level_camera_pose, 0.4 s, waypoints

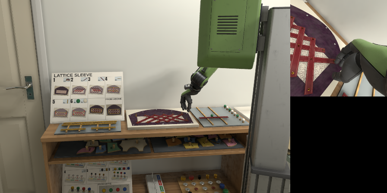R 240 478 1425, 2 100 -1, -37 2 93, 24, tips 15 27 124, 23 67 125, 6 66 125, -10 40 66. Base. Camera 548, 0 27 96, 100 0 0
R560620606502600499463502593024t500500500i500500500m500500500r500500500 B500500500

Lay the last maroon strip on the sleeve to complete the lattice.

R561620607502600499463502593024i500499500 B500500388
